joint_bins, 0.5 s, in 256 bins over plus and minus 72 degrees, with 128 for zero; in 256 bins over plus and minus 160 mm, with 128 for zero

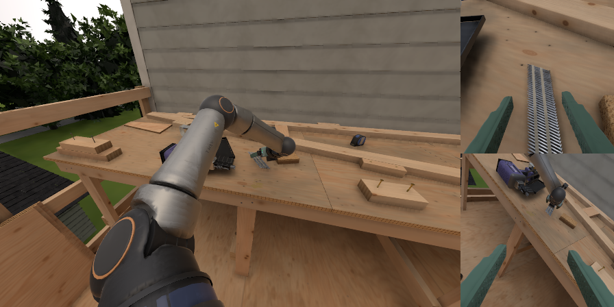R joints 66 35 -21 112 -75 83 -32, 394 -56 266, 11 90 -42, 94 4 33, 80. L joints -56 140 21 79 -109 67 115, 544 565 42, 21 77 -60, 97 -26 0, 64. Torso joints 202. Camera 86 78 427, 44 74 -50, 86 -51 0

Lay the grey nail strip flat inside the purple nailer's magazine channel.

128 128 128 128 128 128 128 255 119 129 128 120 127 122 129 203 128
